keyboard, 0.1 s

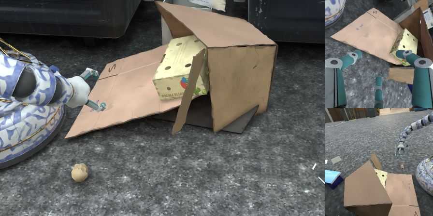R -244 719 1006, 27 59 76, 94 -34 -7, 89, tips 0 -53 147, 46 26 146, -46 26 146. Camera 1034, -2 62 79, 100 3 0

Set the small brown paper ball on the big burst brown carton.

> a11 f22 w2 k4 q1
